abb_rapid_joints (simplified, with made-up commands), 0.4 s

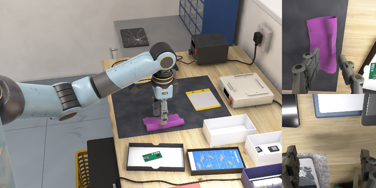R joints 57 0 61 0 -115 0, 627 -241 75, -4 0 -100, 0 -100 0, 104. L joints 31 44 81 42 -110 -5, 478 536 43, -1 0 -100, 3 -100 0, 36. Torso joints 346. Camera 302 -328 781, 10 80 -59, 99 -15 -3
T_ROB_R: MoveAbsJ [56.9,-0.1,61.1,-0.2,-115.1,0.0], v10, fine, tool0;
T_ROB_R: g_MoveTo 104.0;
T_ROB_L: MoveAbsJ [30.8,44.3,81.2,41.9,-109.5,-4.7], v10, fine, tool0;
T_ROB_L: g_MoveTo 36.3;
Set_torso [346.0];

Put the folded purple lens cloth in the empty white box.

T_ROB_R: MoveAbsJ [56.9,0.0,61.0,-0.1,-115.0,0.0], v10, fine, tool0;
T_ROB_L: MoveAbsJ [32.2,39.7,77.2,36.1,-107.5,-5.6], v80, fine, tool0;
T_ROB_L: g_MoveTo 22.3;
